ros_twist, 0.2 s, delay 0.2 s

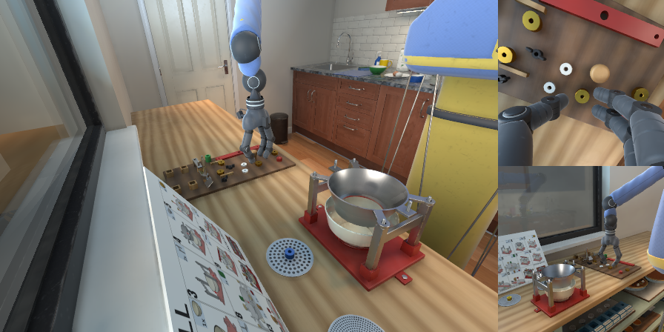R 602 -394 59, 1 0 -100, -97 -23 0, 37, tips 0 -31 177, 15 29 178, -15 29 178. Base. Camera 1030 261 455, -44 -75 -49, -84 54 -6

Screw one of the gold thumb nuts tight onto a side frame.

twist: {linear: {x: -0.002, y: 0.001, z: -0.023}, angular: {x: 0.04, y: 0.04, z: 0.00}}
gripper: {position: 0.038}
thumb: {thumb_x: 0.000, thumb_y: 0.000, thumb_z: 0.000}
index: {index_x: 0.000, index_y: 0.000, index_z: 0.000}
middle: {middle_x: 0.000, middle_y: 0.000, middle_z: 0.000}
cmd_vel: {linear: {x: 0.000, y: 0.000}, angular: {z: 0.00}}
